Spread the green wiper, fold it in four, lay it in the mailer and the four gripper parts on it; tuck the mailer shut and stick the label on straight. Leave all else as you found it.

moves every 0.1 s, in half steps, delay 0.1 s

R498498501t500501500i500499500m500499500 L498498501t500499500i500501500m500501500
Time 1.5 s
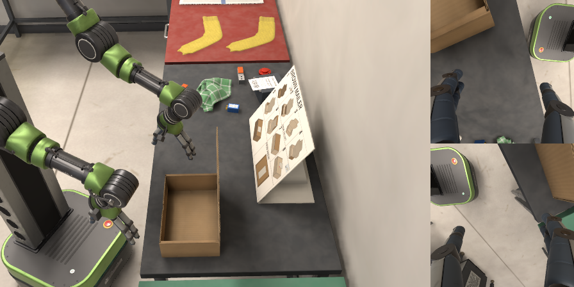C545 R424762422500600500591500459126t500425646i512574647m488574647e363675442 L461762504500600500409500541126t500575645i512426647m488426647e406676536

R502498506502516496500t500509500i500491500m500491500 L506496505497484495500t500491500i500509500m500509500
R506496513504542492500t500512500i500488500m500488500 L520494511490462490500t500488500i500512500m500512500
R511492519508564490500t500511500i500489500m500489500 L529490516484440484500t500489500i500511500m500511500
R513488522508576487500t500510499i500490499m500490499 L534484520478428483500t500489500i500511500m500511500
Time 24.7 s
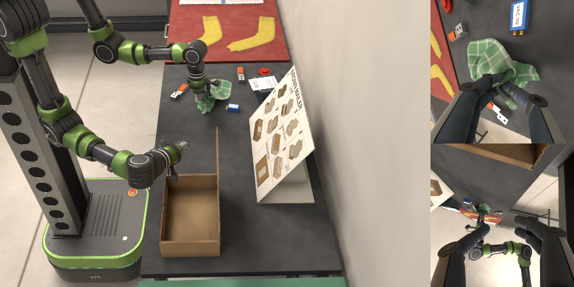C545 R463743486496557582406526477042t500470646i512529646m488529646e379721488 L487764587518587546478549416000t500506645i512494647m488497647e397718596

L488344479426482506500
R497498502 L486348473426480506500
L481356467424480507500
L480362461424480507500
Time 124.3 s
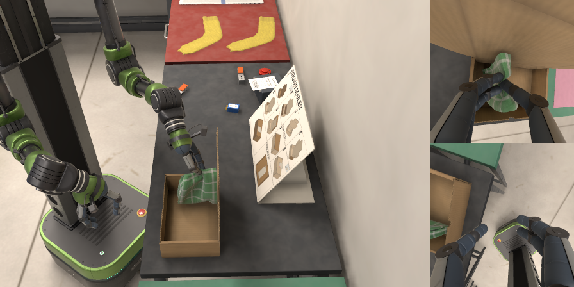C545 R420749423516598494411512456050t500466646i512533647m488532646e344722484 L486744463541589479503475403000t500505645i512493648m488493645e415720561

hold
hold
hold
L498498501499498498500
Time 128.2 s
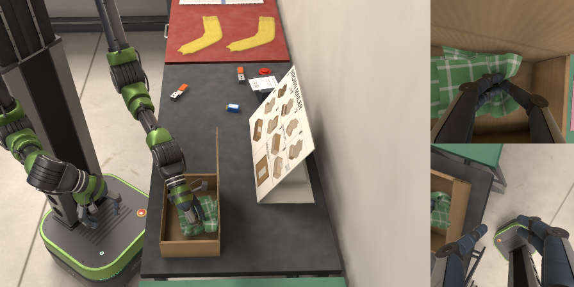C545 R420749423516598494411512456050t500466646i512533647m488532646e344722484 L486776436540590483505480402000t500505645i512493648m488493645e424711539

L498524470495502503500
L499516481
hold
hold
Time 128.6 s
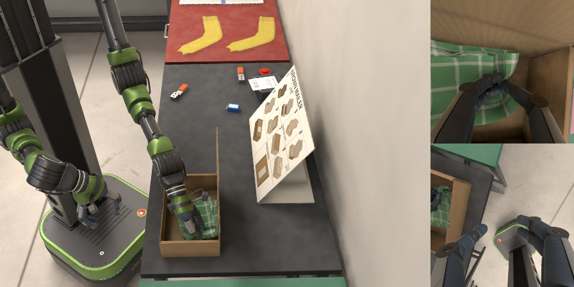C545 R420749423516598494411512456050t500466646i512533647m488532646e344722484 L486780431539590481504478403000t500505644i512493648m488493645e426707533

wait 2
Lt500480488i500521489m500513494
Lt500494496i500507495m500502498
Lt500511500i500491498m500490501
Lt500518501i500485498m500486501
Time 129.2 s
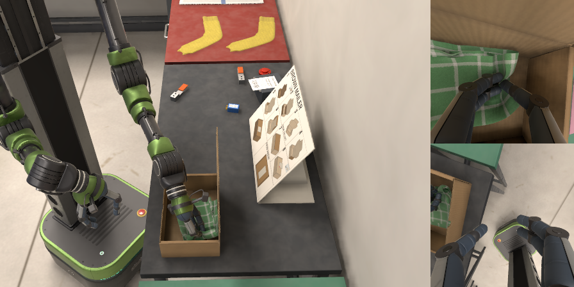C545 R420749423516598494411512456050t500466646i512533647m488532646e344722484 L486780431538590481504478403000t500506644i512493648m488492645e427707532

Lt500520502i500483499m500485502
Lt500512501i500489500m500490501
Lt500504500m500492501
Li500500501
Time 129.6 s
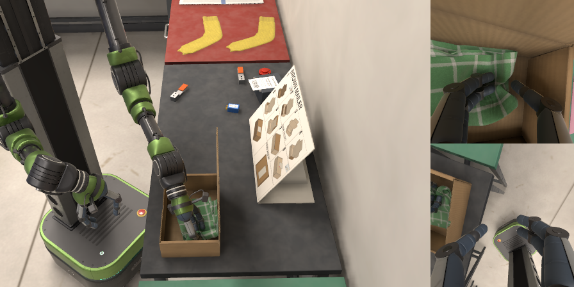C545 R420749423516598494411512456050t500466646i512533647m488532646e344722484 L486780430538590481504478403028t500524645i512478646m488480646e427707532

Lt500499500m500494501
Lm500494502
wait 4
L498488504
L495464506m500494502
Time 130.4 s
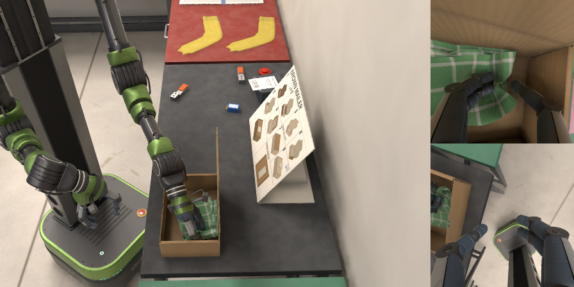C545 R420749423516598494411512456050t500466646i512533647m488532646e344722484 L486780430538590481504478403028t500523645i512478647m488478646e427707532

L488438511503500500500t500509500i500491500m500485501
L483416514507500503500m500491500
L476408524513500508500m500496499
L473402534520502511500
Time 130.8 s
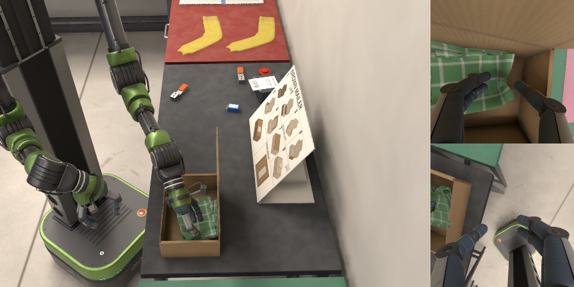C545 R420749423516598494411512456050t500466646i512533647m488532646e344722484 L484770432538591483504480402044t500530645i512471647m488467648e425709535

L468398542526502513500m500502499
L466396546530502515500
L470412538528502515500m500501500
L481442525
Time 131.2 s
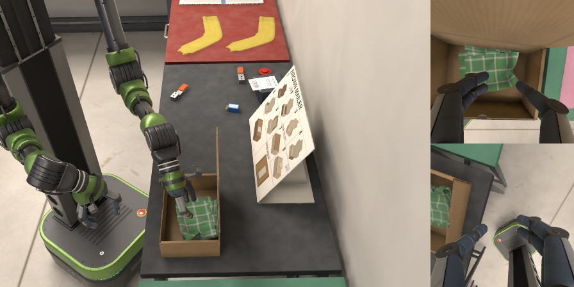C545 R420749423516598494411512456050t500466646i512533647m488532646e344722484 L480756438532595493504492400046t500532645i512469647m488468647e424710537

hold
hold
hold
hold
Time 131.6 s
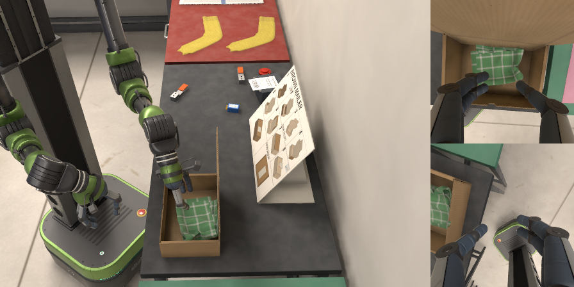C545 R420749423516598494411512456050t500466646i512533647m488532646e344722484 L477749441528596500504499400046t500532645i512469647m488469647e424709535

L499494557503486490500t500504500i500496500m500496500
L500490615506474484500t500513500i500487500m500488500
L503490664507470483500t500516500i500483500m500484500
L510490681505474487500t500513500
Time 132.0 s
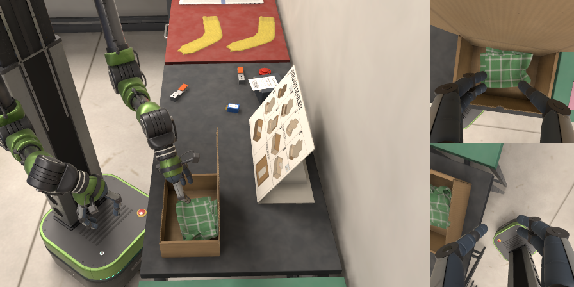C545 R420749423516599494411512456050t500466646i512533647m488532646e344722484 L477749451532595505512501401059t500539646i512463647m488463647e422712540

L518492685504482492500m500492500
L528494686504488495500
L533496682
L540496682502496499500
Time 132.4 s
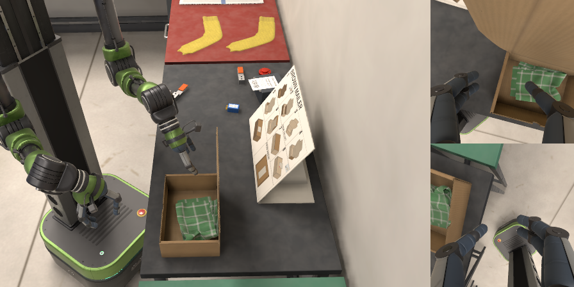C545 R420749423516598494411512456050t500466646i512533647m488532646e344722484 L480747477536593509521501402079t500548645i512452647m488453647e414719560

L543498680502496499500
L548496679
L549498678500498497500
L553498676502498496500
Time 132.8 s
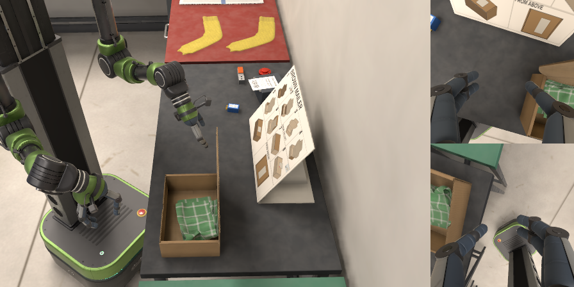C545 R420749423516598494411512456050t500466646i512533647m488532646e344722484 L488747510536593510523502403079t500549645i512452647m488452647e405722576

L556500673502498496500
L560500673502496496500
L564502670502496496500
L566504671502496496500
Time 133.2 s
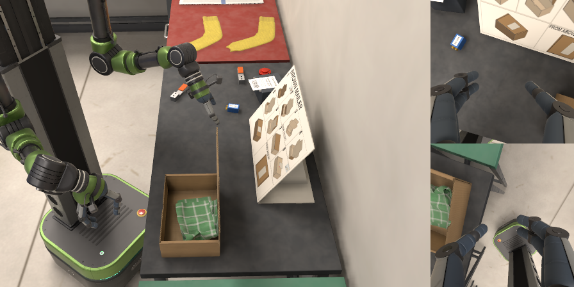C545 R420749423516598494411512456050t500466646i512533647m488532646e344722484 L496747535537592510524501403079t500549645i512452647m488452647e397721581

L568506670502494496500
L569506671502494496500
L571508670502494496500
L573508669502492496500
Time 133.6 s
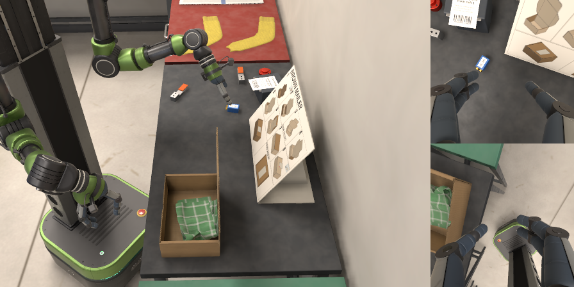C545 R420749423516598494411512456050t500466646i512533647m488532646e344722483 L507748562538592511526501404079t500549645i512452647m488452647e399721578

L576512667502492496500
L579514667500490497500
L580516666500490497500
L579518664500490497500
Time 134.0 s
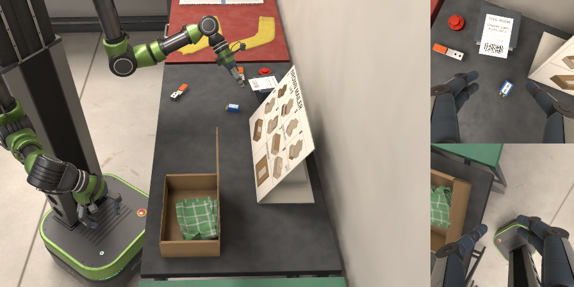C545 R420749423516598494411512456050t500466646i512533647m488532646e344722484 L520750589540591513530500405079t500549645i512452647m488452647e411721579

L580522662502490499500
L581526661502490499500
L582532658502488499500
L579540650502488499500
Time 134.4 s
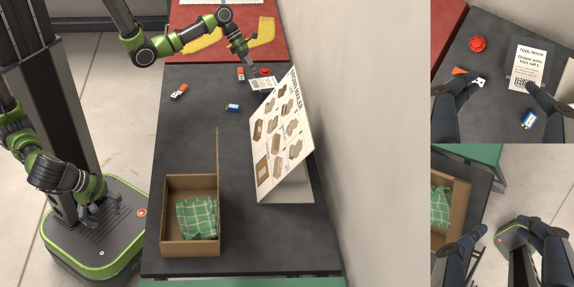C545 R420749423516598494411512456050t500466646i512533647m488532646e344722484 L535754619540591515536500407079t500549645i512452647m488452647e428718589

L570550631500488500500
L558556606500490500500
L536544565
L517524532
